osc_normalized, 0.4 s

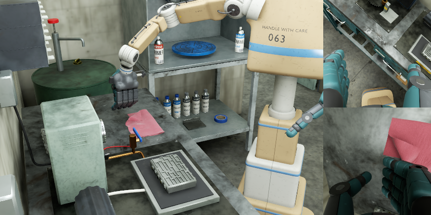R 262 -742 85, -6 -29 -95, 53 80 -28, 27, tips 0 -28 180, 43 25 183, 14 25 183, -14 25 183, -43 25 183. L 595 176 248, 53 -21 -82, -6 -98 21, 156, tips 0 97 180, 43 -93 183, 14 -93 183, -14 -93 183, -43 -93 183. Camera 1656 127 837, -82 -38 -44, -41 91 -2

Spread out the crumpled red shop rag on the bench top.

[-0.035, 0.129, -0.025, 0.234, -0.300, -0.729, 0.95, 0.000, 0.045, -0.012, 0.000, -0.038, 0.000, 0.000, -0.038, 0.000, 0.000, -0.038, 0.000, 0.000, -0.038, 0.000, 0.000, 0.000, 0.000, 0.000, 0.000, 0.000, -1.00, 0.000, 0.000, 0.000, 0.000, 0.000, 0.000, 0.000, 0.000, 0.000, 0.000, 0.000, 0.000, 0.000, 0.000, 0.000]
